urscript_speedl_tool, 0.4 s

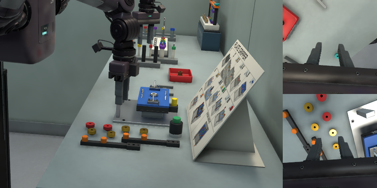R -33 415 1197, 0 100 1, 32 -1 95, 36. L 35 343 1728, 0 100 0, -83 0 -56, 36. Base. Camera 525, 2 32 95, 100 -6 0

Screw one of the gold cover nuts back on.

speedl(in_tool([0.027, -0.106, 0.151, 0.00, 0.00, -1.25]), a=5) # right
rq_move(171) # right
speedl(in_tool([0.002, 0.002, -0.001, 0.00, 0.00, 0.00]), a=5) # left
rq_move(171) # left
set_base([0.000, 0.000, 0.000])
